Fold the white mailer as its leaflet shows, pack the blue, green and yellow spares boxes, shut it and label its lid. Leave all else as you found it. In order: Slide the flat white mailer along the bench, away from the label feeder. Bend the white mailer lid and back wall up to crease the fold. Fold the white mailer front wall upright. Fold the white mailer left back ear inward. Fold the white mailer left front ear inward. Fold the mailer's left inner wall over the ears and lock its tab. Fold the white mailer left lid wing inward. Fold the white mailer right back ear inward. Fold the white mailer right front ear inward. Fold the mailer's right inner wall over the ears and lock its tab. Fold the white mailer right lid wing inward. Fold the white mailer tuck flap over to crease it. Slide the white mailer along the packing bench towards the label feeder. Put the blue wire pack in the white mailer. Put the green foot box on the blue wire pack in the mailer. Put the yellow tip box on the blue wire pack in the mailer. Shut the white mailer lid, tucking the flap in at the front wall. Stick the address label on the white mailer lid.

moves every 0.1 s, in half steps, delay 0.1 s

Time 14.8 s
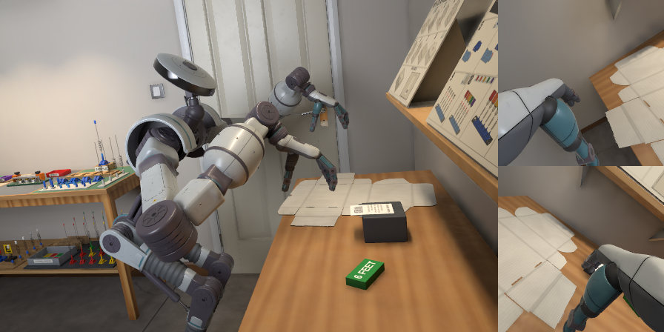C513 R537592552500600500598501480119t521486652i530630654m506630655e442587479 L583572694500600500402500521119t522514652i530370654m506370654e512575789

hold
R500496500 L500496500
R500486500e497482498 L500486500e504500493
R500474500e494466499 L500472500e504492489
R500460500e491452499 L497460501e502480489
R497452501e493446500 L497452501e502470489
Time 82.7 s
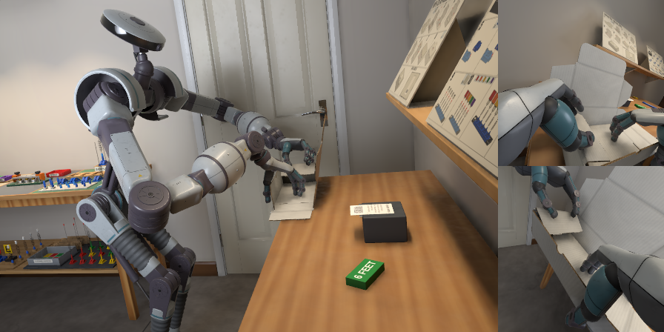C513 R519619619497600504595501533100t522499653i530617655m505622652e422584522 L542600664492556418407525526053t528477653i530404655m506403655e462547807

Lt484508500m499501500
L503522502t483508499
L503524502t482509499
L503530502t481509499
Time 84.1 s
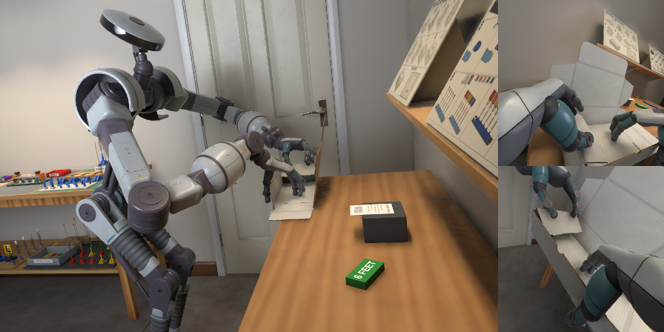C513 R519619619498600504595501533100t522499653i530617655m505623652e422584522 L542600664491557418406524526054t526478653i530404655m506403654e463546807

Lt470513496m500502500
Lt469514495
Lt468514495
L504544505495500493500t467516494i500499500
R499532497 L504534505488502484500t467520494i500495500m499497501
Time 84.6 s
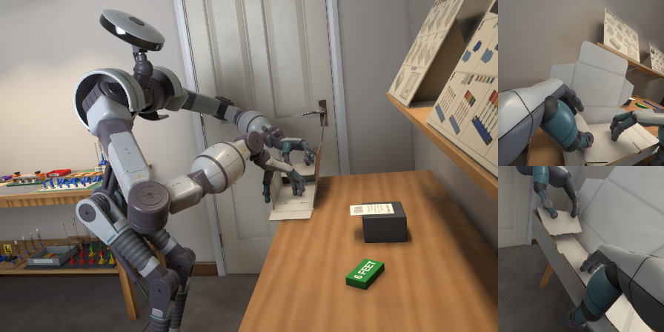C513 R519619619498600504595501533100t522499653i530617655m505624652e422584522 L542600664491557418406523526054t526478653i530404655m506404654e463547807

R498534499 L504524505481502477500t467524493i500492500m499492501
R498538499 L506518506481498477500t468528491i500490500m500488500
L506522510485490487500t469531489i500489500m500488500
L506524510489484496500t473531489
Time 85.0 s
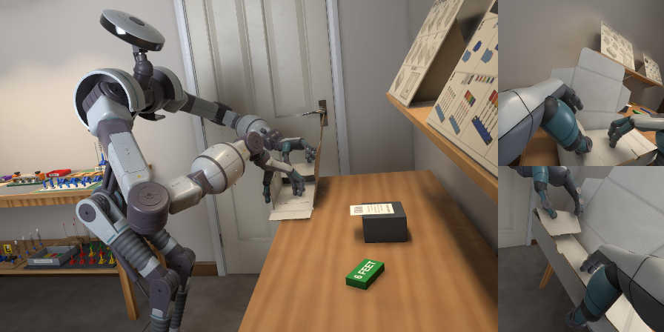C513 R519619619499600504594500533100t522499653i530617655m506623652e422584522 L543597663497549413408533522072t518487654i530395655m505394655e455560806

L505526515490482501500t477530489
L506528517489480503500t480527489
L506528517489476503500t482523490e407614458
L506528517490472506500t484516491
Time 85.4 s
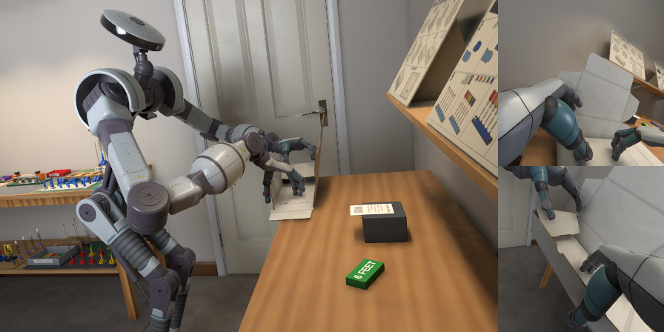C513 R519619619499600505594500533100t522499653i530616655m506622652e421584522 L545597665508543410405529506092t515501653i530389655m505389655e439581800

L506530517492468509500t485511493
L509532517494470515500t487507494
L510534515496474519500t488508495
L509534512498480524500t493503496
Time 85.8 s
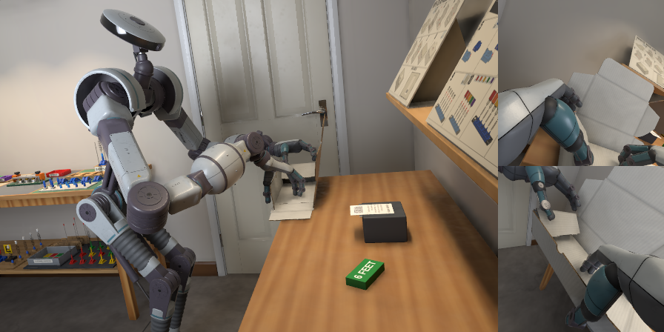C513 R519619619499600505594500533100t522499653i530616655m505622652e421584522 L547598668522539411403518484097t515506651i530389655m505389655e423602785

L508534509498484527500t493503497
L506532506501488531500t495501497
L505530503503490532500t502504498
L506528501503494532500t498502498
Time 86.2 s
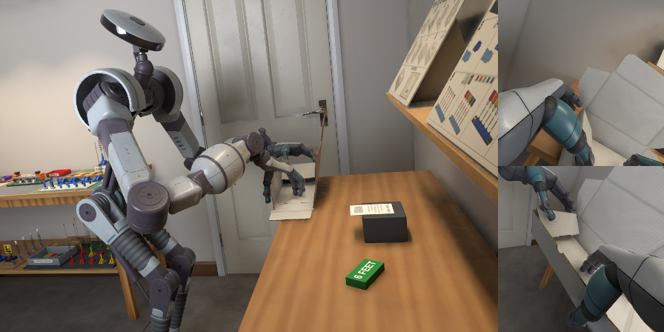C513 R519619619499600505594500533100t522499653i530616655m505622652e421584522 L548602669524542412403500474098t517507650i530389655m505389655e422606780

L504526500501498531500t499502499
L504518500501500522500t496500500
L502512501501500510500
L502506501501500503500t498499500
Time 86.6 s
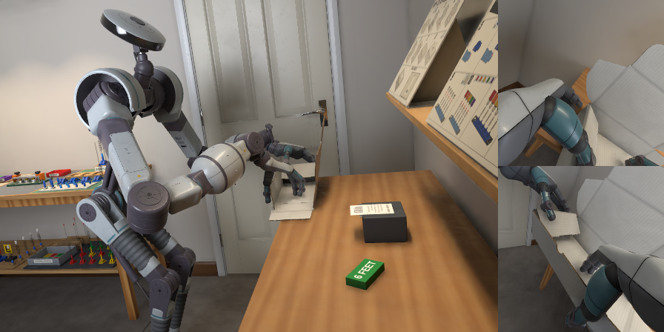C513 R520619619499600505594500533099t522499653i530616655m505622652e421584522 L548606669517547413407479471100t519510649i530389655m505389655e427606779

Lt499498500
Lt497496500
Lt497495500
L505506499t498502500i500493500m500493500
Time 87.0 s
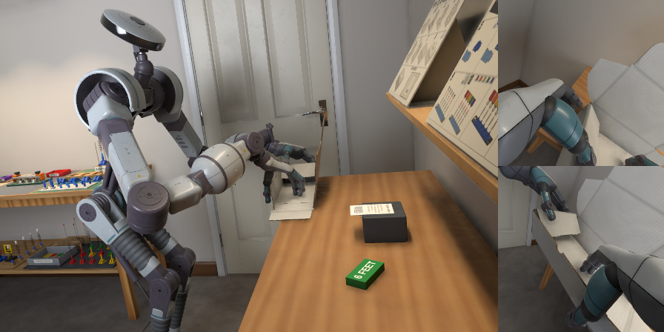C513 R519619619499600505594500533099t522499653i530616655m505622652e421584522 L547606669517547413407479471099t520508649i530389655m505389655e427606779

L508508498501502503500t499505501i500489500m500489500
L510508499t502508501i500489500m500487500
L510506499499504502500t501506501i500493500m500488500
L506506497498504499500t496503499i500494499m500491499
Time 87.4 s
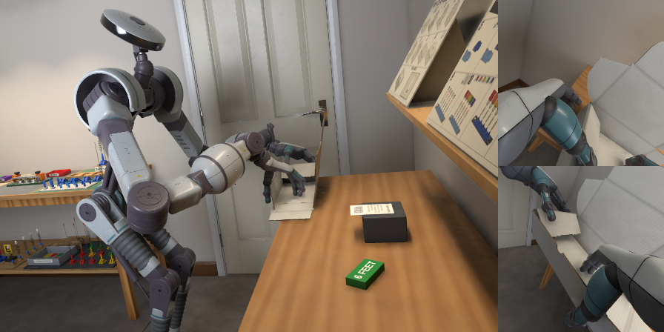C513 R520619619499600505594500533099t522499653i530616655m505622652e421584522 L548606669515547413407478472118t521514650i530377655m505376655e428605779

L506504497498504496500i500494498
L506506497t497497501i500496499
L508506498498504499500t498495501
L508506498498506499500t498493502
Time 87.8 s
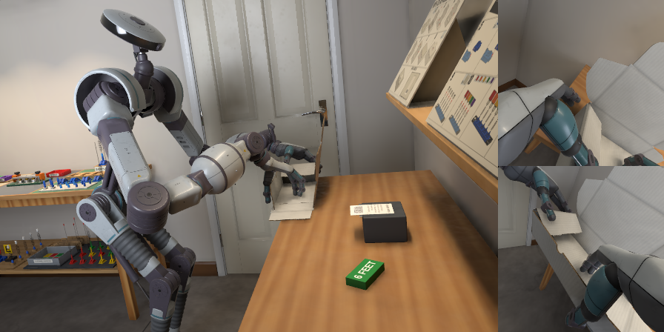C513 R520619619499600505594500533099t522499653i530616655m505622652e421584522 L549606668514546412406479474119t520517650i530370653m505369654e429604780

Lt499492502
L507506500498504496500t498491502
L508506498495504497500t498491502
L509508496493506496500t497491502
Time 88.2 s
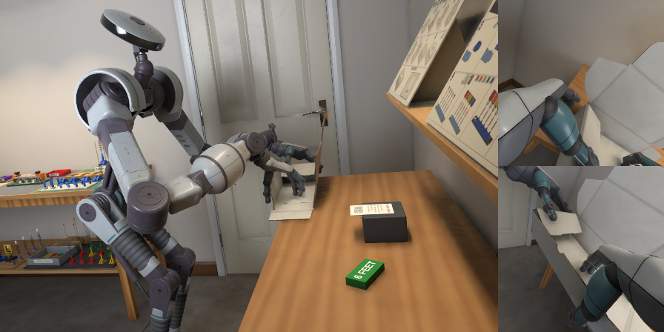C513 R519619619499600505594500533099t522499653i530616655m505622652e421584522 L549606668512544411405480477119t522512652i530370654m505369654e430603782

L510508494492510498500t497492502
L509508492491514499500
L509508489488518500500e533458535
L507510488487522499500t496496501e541450540
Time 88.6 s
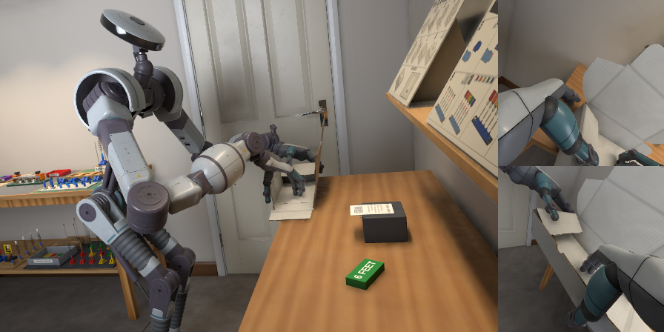C513 R519619619499600505594500533099t522499653i530616655m505622652e421584522 L549606666505539408403479486117t523508653i530370654m505369654e434598786

L507510488487526499500t496497500e547446539
L507510488487524502500t496498500e545454526
L506508490492522502500t495498499
L504508493495516501500t495498499
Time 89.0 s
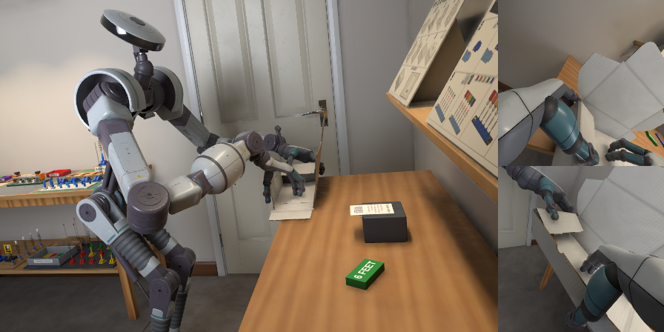C513 R519619619499600505594500533099t522499653i530616655m505622652e421584522 L549606664490531405403477503118t524508653i530369653m505369654e442589791

L503506495497510498500t495499499
Lt495501499
Lt494501499i500503501
Li501503501
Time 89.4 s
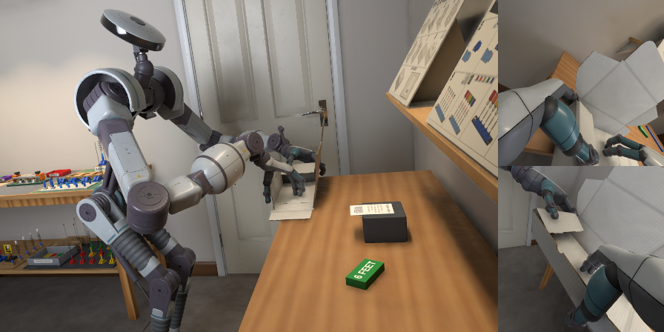C513 R520619619499600505594500533099t522499653i530616655m505622652e421584522 L549606663486529405403477508118t524507652i529369653m505369654e444588791

Li501503501
L499508497500504500500t496492503i501504502m501503501
Lt497494502m501507501
L498508496m500510500
L497508494500502500500t497498500i500502501m500499500
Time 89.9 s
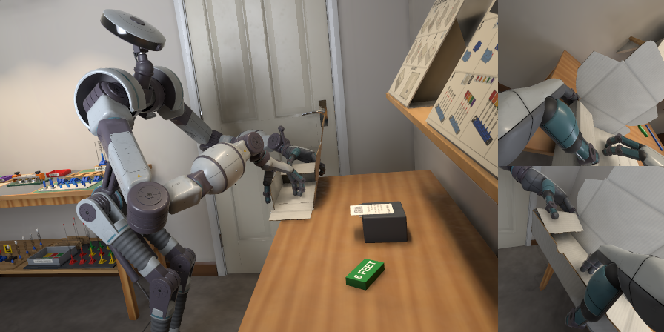C513 R519619619499600505594500533099t522499653i530616655m505622652e421584522 L549606664485529406403477508113t525505654i530370654m506373655e444588792

L497508494500500500500t497495501i500503501m500499500
L496508495t497494501i500504501
L498510496500500500500m500502500
L498512496500500500500
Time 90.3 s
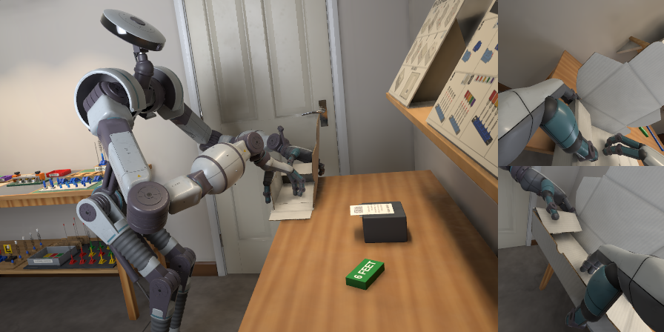C513 R519619619499600505594500533099t522499653i530616655m505622652e421584522 L548606664486529406403477508110t524502654i530371654m506372655e443588792

L498514496501498498500
L496518495t497495500i500504501m500503500
L497520494499498497500e493504500
L499522495499498497500t496494500i499505502
